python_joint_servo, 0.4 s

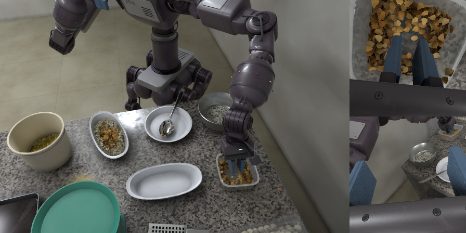R joints 79 21 -21 135 -113 62 24, 456 98 1209, -1 100 -7, 99 0 -16, 94. L joints 51 96 -50 75 -93 50 43, 643 715 852, 27 24 -93, 66 -75 0, 18. Torso joints 138. Camera 1116 799 1594, -55 -38 -74, -55 84 -2
right.servo_j([1.380, 0.368, -0.371, 2.360, -1.965, 1.086, 0.416])
right.gripper.move(0.094)
left.servo_j([0.883, 1.682, -0.864, 1.308, -1.620, 0.876, 0.748])
left.gripper.move(0.018)
torso.move(0.138)

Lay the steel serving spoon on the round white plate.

right.servo_j([1.380, 0.368, -0.372, 2.358, -1.965, 1.085, 0.414])
left.servo_j([0.886, 1.730, -0.835, 1.222, -1.529, 0.931, 0.670])
